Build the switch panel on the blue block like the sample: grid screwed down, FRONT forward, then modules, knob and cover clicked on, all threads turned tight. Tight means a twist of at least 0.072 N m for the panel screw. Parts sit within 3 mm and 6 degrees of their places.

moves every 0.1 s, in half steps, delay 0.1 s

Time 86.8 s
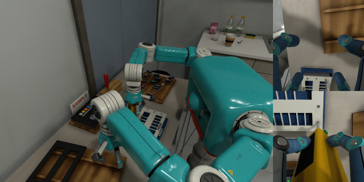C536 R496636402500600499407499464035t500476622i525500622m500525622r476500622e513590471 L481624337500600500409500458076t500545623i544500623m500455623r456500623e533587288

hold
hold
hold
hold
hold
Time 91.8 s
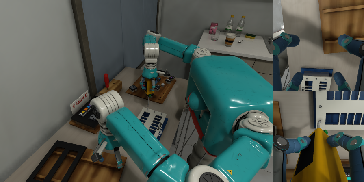C536 R517632446500600500407500464035t500476622i525500622m500525622r476500622e525588516 L481624337500600500409500458076t500545623i544500623m500455623r456500623e533586288

hold
R498502498498500500500
R494510497496500499500
R496512497
R500510500
R504512501
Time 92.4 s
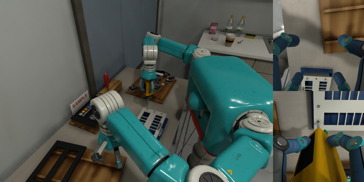C536 R516635446501600499407500464035t500476622i525500622m500525622r476500622e525591517 L481624337500600500409500458076t500545623i544500623m500455623r456500623e533586288

R504512501
R502510500
R502512500
hold
R502512500
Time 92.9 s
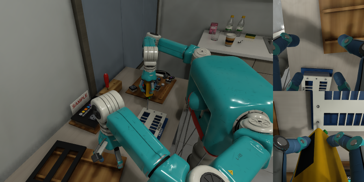C536 R516636446500600499407499464035t500476622i525500622m500525622r476500622e525591517 L481624337500600500409500457076t500545623i544500623m500455623r456500623e533586288

R502514502
R502514502
hold
R502516500
hold
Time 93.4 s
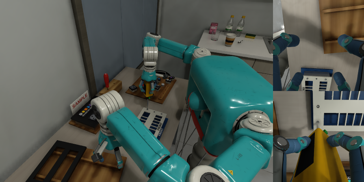C536 R516636446500600499407499464035t500476622i525500622m500525622r476500622e525591517 L481624337500600500409500457076t500545623i544500623m500455623r456500623e533587288

hold
hold
hold
hold
hold
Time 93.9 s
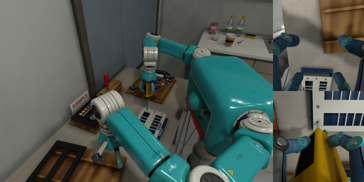C536 R516636446500600499407499464035t500476622i525500622m500525622r476500622e525591517 L481624337500600500409500457076t500545623i544500623m500455623r456500623e533587288

hold
hold
hold
hold
hold
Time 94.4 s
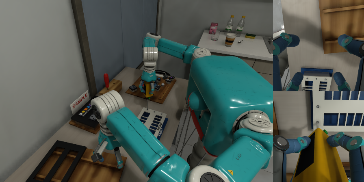C536 R516636446500600499407500464035t500476622i525500622m500525622r476500622e525592517 L481624337500600500409500457076t500545623i544500623m500455623r456500623e533586288

hold
hold
hold
R502508502498502500500
hold
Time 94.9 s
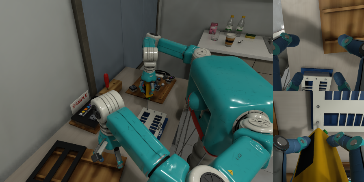C536 R516637446500600498407499464035t500476622i525500622m500525622r476500622e525592517 L481624337500600500409500457076t500545623i544500623m500455623r456500623e533586288

hold
hold
hold
hold
R504506499500500500500
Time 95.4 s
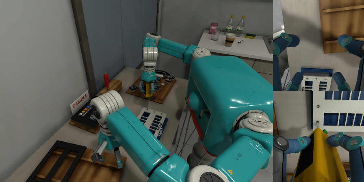C536 R516637446500600498407499463035t500476622i525500622m500525622r476500622e525592517 L481624337500600500409500457076t500545623i544500623m500455623r456500623e533586288

R504502501500496500500
R504500501500494500500
R502496500500496500500
R502488500500496500500
R502478502
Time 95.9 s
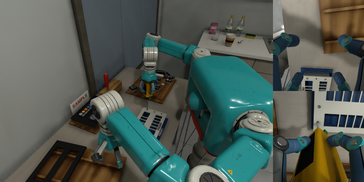C536 R516636446500600498409500459035t500476622i525500622m500525622r476500622e525592517 L481624337500600500409500457076t500545623i544500623m500455623r456500623e533587288

R494470509500510500500
R482472523500526500500
R462480542500546500500
R448486558500564500500
R442490569500574500500
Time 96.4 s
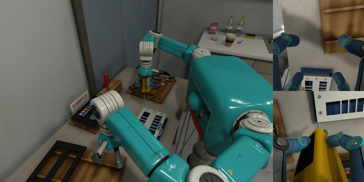C536 R509631455500600499401500489035t500476622i525500622m500525622r476500622e529589523 L481624337500600500409500458076t500545623i544500623m500455623r456500623e533586288

R439490571500576500500e531488534
R440490569500576500500
R437488571500576500500
R439490571500576500500
R437490571500576500500
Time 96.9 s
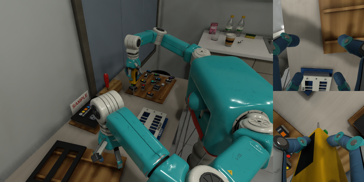C536 R492630474501600499417501556035t500476622i525500622m500525622r476500622e536587530 L481624337500600500409500457076t500545623i544500623m500455623r456500623e533586288

R440490569502576500500
R440488569502576500500
R437488571500576500500
R437488571500576502500
R438488569502576502500
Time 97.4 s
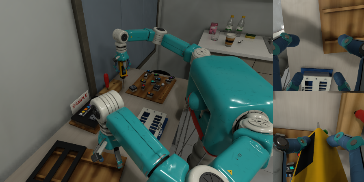C536 R476629492501600499467501595035t500476622i525500622m500525622r476500622e536587530 L481624337500600500409500457076t500545623i544500623m500455623r456500623e533586288

R440488569502576500500
R442490565500572500500
R447490560500566502500
R460492546502550502500
R475496528502532500500
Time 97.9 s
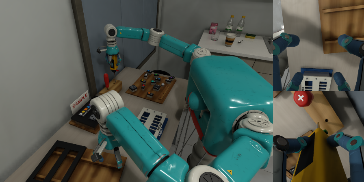C536 R461628510500600499532501595035t500476622i525500622m500525622r476500622e531587524 L481624337500600500409500457076t500545623i544500623m500455623r456500623e533586288

R488496512500516500500
hold
hold
hold
hold
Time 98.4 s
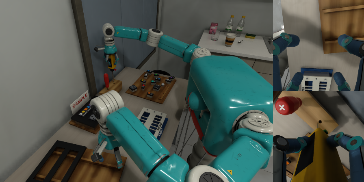C536 R458628512500600500542500591035t500476622i525500622m500525622r476500622e529587521 L481624337500600500409500457076t500545623i544500623m500455623r456500623e533586288

R506506503502498502500
R509516508504498503500
R507518507504498503500
R504514503
R502512498
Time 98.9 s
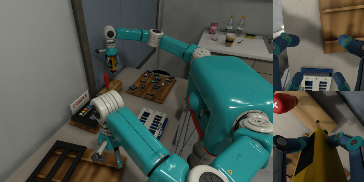C536 R459632513499600502541499591035t500476622i525500622m500525622r476500622e530588523 L481624337500600500409500457076t500545623i544500623m500455623r456500623e533587288

R502514500
R502522500
R502532500
R502542498
R502544498
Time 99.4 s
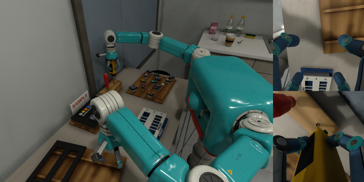C536 R459639513499600502541499591035t500476622i525500622m500525622r476500622e530592524 L481624337500600500409500457076t500545623i544500623m500455623r456500623e533587288

R502540500
R502532500
R502516500
hold
hold
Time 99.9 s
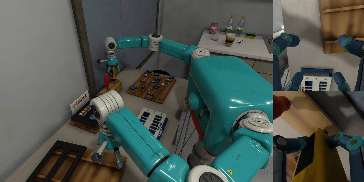C536 R459648513499600502541499591035t500476622i525500622m500525622r476500622e531596525 L481624337500600500409500457076t500545623i544500623m500455623r456500623e533587288

hold
hold
hold
R502492498
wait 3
R502496500t500515493i479500490m500478490r522500490
Rt500500501i499500500m500499500r501500500
Rt500499500i501500500m500501500r499500500
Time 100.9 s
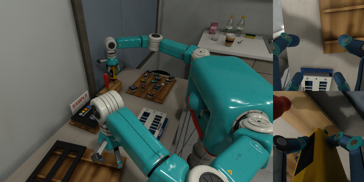C536 R459648513499600502541499591036t500476622i525500622m500525623r476500622e531596525 L481624337500600500409500457076t500545623i544500623m500455623r456500623e533587288

Rt500498500i502500500m500502500r498500500
Rt500497499i503500499m500503499r498500499
Rt500493500i506500500m500507500r493500500
Rt500493500i506500500r493500500
Ri505500501
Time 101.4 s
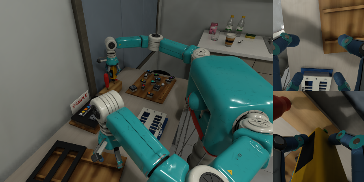C536 R459648513499600502541499591049t500469623i531500622m500531623r470500622e531596525 L481624337500600500409500457076t500545623i544500623m500455623r456500623e533587288

hold
hold
R502490500t500499501
R502474500
R502454500
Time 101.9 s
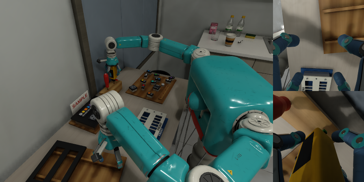C536 R459648513499600502541499591055t500466623i534500623m500534623r466500623e531596525 L481624337500600500409500457076t500545623i544500623m500455623r456500623e533587288

R502436500r499500501
R502426500
R504422499
R512432490t500502500i499500500m500499500r501500500
R523450473
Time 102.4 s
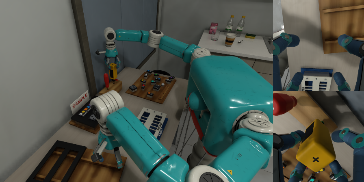C536 R459632513499600502541499591056t500465623i534500623m500534623r465500623e530589523 L481624337500600500409500457076t500545623i544500623m500455623r456500623e533587288

R538470454e516478515
R553488438498500498500r501500500
R561502427
R564508424
R556514430
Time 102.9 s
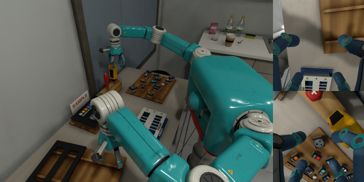C536 R471626498499600501541499591053t500467623i533500623m500533623r466500623e535585528 L481624337500600500409500457076t500545623i544500623m500455623r456500623e533586288

R548528441
R533536459
R517536481
R505524493
R502510500
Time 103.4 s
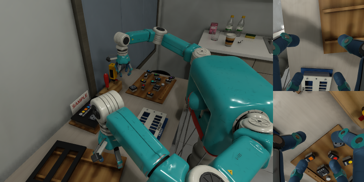C536 R480633486500600500541500591053t500467623i533500623m500533623r466500623e536587530 L481624337500600500409500458076t500545623i544500623m500455623r456500623e533586288

hold
hold
hold
B499500495
B496500482
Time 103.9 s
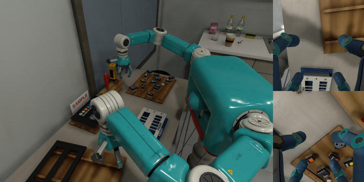C536 R480635487500600500541500591053t500467623i533500623m500533623r466500623e537588530 L481625337500600500409500458076t500545623i544500623m500455623r456500623e533586288

B493500464
L506496503 B491499449
R504498503 L501496504500502500500 B489498441
B490496441
R500498500 B491494447
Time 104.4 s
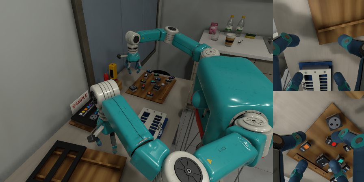C536 R499635503500600500555500584053t500467623i533500623m500533623r466500623e562588537 L476624355501600500404501473076t500545623i544500623m500455623r456500623e519586299

B494492462
hold
L500498498
R498498498 L501498496
hold
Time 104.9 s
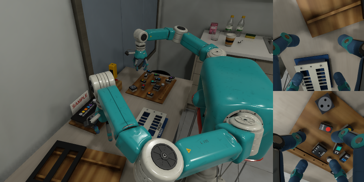C536 R506635509500600500560500580053t500467623i533500623m500533623r466500623e572588539 L473625364501600500402501480076t500545623i544500623m500455623r456500623e513586305

R502496498500500500500
R500498500
hold
hold
R500506500500490500500 L490496500500508500500 B500500500
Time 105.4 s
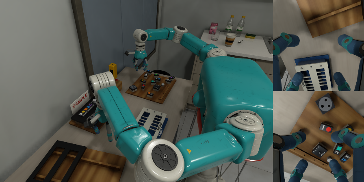C536 R506635509500600500560500580053t500467623i533500623m500533623r466500623e571588539 L474624363501600500402501480076t500545623i544500623m500455623r456500623e513586305

R493518503500476500500 L475498502500516502500
R485534506500460500500 L467500503500520502500
R485544504500448500500 L474500500500518502500
R485550506500438500500 L488496498
R481558507500432500500 L496498499500504500500
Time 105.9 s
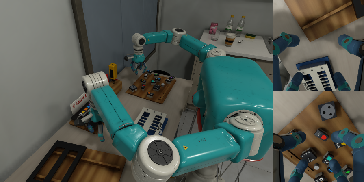C536 R503645510500600500526500597053t500467623i533500623m500533623r466500623e569593538 L467625363500600500400500494076t500545623i544500623m500455623r456500623e511587308

R479558507500430500500
R481558507500430500500
R481558505500430502500
R481556507500432502500
R481554507500436500500
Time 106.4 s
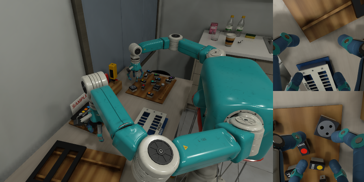C536 R498660512500600500468500595053t500467623i533500623m500533623r466500623e566600536 L467625363500600500400500494076t500545623i544500623m500455623r456500623e511587308

R483548505500442500500
R489538502500460500500
R496526501500478500500
R500514502500490500500
hold
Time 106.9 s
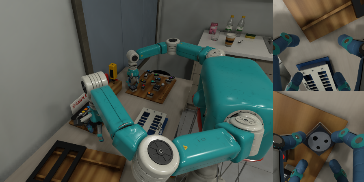C536 R495671513501600500436500576053t500467623i533500623m500533623r466500623e562607534 L467625364500600500400500494076t500545623i544500623m500455623r456500623e511587308

hold
hold
R500506498500504502500i499500500m500499500r501500500
R500514498
R500520498500504500500
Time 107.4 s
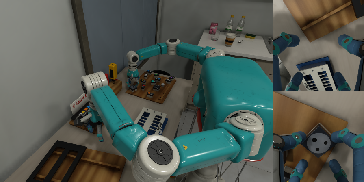C536 R494672513500600500436500577053t500467623i533500623m500533623r467500623e562607534 L467625363500600500400500494076t500545623i544500623m500455623r456500623e511587308

R500518500
R502518500500502500500
R502514498t500505500i496500500m500496500r505500500
R502508498t500506500i495500500m500495500
Rt500506500i495500500m500495500r505500500
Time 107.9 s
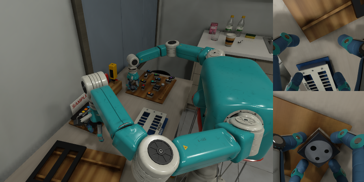C536 R494678513500600500438500578046t500471623i530500623m500530623r470500623e562610533 L467625364500600500400500494076t500545623i544500623m500455623r456500623e511587308

Rt500506500i495500500m500495500r505500500
Rt500502500i499500500m500499500r502500500
Rt500505498i494500498m500493498r507500498
R500494500
R502478500i494500498
R503460492500504500500
R510452467500522500500
